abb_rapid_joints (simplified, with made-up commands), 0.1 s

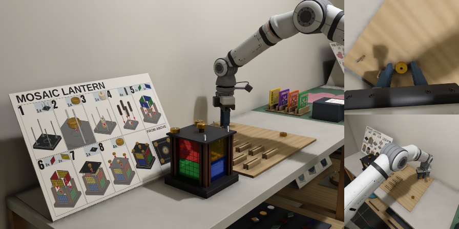R joints 13 62 62 0 56 -53, 742 -160 23, 0 0 -100, -64 77 0, 38. Torso joints 544. Camera 119 1107 423, 55 -80 -24, -83 -56 -2
MoveAbsJ [13.2,61.8,61.9,0.0,56.2,-53.1], v10, fine, tool0;
g_MoveTo 38.0;
Set_torso [543.6];

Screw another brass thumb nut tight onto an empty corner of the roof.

MoveAbsJ [13.2,61.8,61.8,-0.1,56.2,-53.1], v10, fine, tool0;
g_MoveTo 12.0;
